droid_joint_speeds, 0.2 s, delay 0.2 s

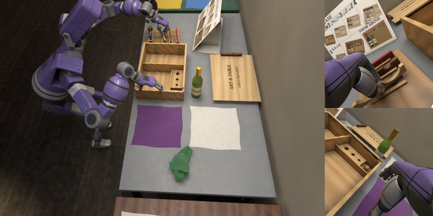R joints 93 62 -28 119 65 -98 39, 514 -290 151, 0 0 -100, 100 0 0, 96, tips 15 -12 123, 21 106 124, 4 106 125, -13 107 122. L joints 113 55 -69 88 66 -67 29, 648 292 62, 0 0 -100, -100 7 0, 2, tips 16 -37 124, 16 -55 125, 3 -53 125, -12 -48 122. Torso joints 292. Base. Camera 541 -1133 1202, 2 56 -83, 99 -10 -4

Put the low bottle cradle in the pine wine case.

[0.00, 0.00, 0.00, 0.00, 0.00, 0.00, 0.00, 0.00, 0.000, 0.000, 0.000, 0.000, 0.000, 0.000, 0.000, 0.000, 0.000, 0.000, 0.000, 0.000, 0.30, -0.12, 0.15, -0.13, 0.12, -0.39, -0.10, 1.00, 0.000, 0.000, 0.000, 0.000, 0.000, 0.000, 0.000, 0.000, 0.000, 0.000, 0.000, 0.000, 0.000, 0.000, 0.000, 0.00]
